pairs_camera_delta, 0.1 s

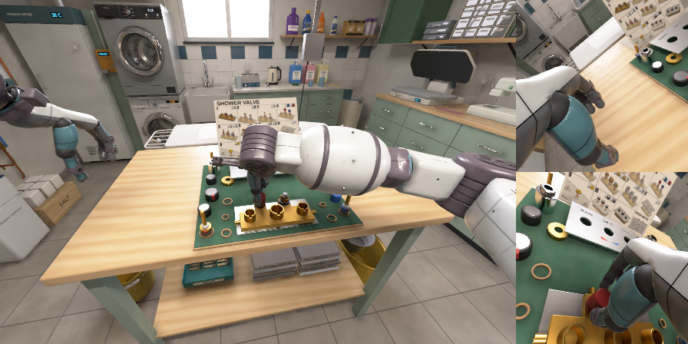R 4 75 629, 1 84 54, 17 -54 83, 22, tips 20 28 153, 23 85 155, 9 56 79. L -412 -22 486, 0 83 55, 0 55 -83, 75, tips 21 -11 154, 30 -105 155, 6 -106 154. Base. Head -10 33. Camera 482, 0 -84 -55

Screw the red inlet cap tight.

R: position x=+2 y=+0 z=-1 rotation rx=+0.0 ry=-22.3 rz=-13.3 grip=+4 thumb thumb_x=+1 thumb_y=-2 thumb_z=+0 index index_x=-1 index_y=+4 index_z=+0 middle middle_x=+0 middle_y=+0 middle_z=+7 | L: position x=+1 y=+0 z=-1 rotation rx=+0.0 ry=-0.1 rz=+0.1 grip=+1 thumb thumb_x=+0 thumb_y=+0 thumb_z=+0 index index_x=+0 index_y=+0 index_z=+0 middle middle_x=+0 middle_y=+0 middle_z=+0 | base forward=+0 left=+0 turn_left=+0.0 | head pan=+0.0 tilt=+0.1
